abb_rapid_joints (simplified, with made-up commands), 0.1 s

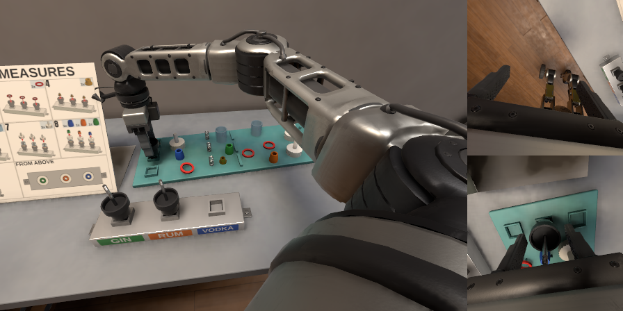R joints 95 32 -99 64 96 -85 -25, 568 -234 943, 0 0 -100, 83 -56 0, 63. L joints 140 40 -122 83 -54 99 -145, 452 251 1178, 0 0 -100, 0 -100 0, 110. Torso joints 401. Base. Head -47 41. Camera 97 -62 1283, 51 -56 -65, -74 -68 0
T_ROB_R: MoveAbsJ [94.6,32.4,-99.4,63.9,96.5,-85.4,-24.7], v10, fine, tool0;
T_ROB_R: g_MoveTo 62.8;
T_ROB_L: MoveAbsJ [140.4,39.9,-122.0,83.0,-54.3,98.7,-144.9], v10, fine, tool0;
T_ROB_L: g_MoveTo 110.0;
Set_torso [400.8];
Set_base [0.0,0.0,0.0];
Set_head [-47.3,40.6];

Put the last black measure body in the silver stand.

T_ROB_R: MoveAbsJ [94.6,32.4,-99.4,64.0,96.4,-85.4,-24.7], v10, fine, tool0;
T_ROB_R: g_MoveTo 42.8;
Set_base [-0.2,0.0,0.0];
